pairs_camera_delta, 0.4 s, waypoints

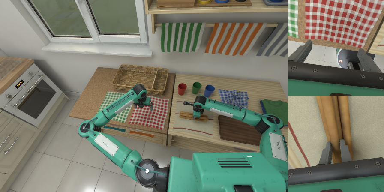R 404 161 1072, 11 58 81, 25 -80 54, 20. L -2 89 995, 11 59 80, 97 12 -22, 110. Base. Camera 1038, -11 -58 -80

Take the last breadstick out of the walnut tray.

R: position x=+0 y=+0 z=+1 grip=+15 | L: position x=+3 y=+2 z=+0 rotation rx=+0.0 ry=+0.6 rz=+0.8 | base forward=+0 left=+0 turn_left=+0.0
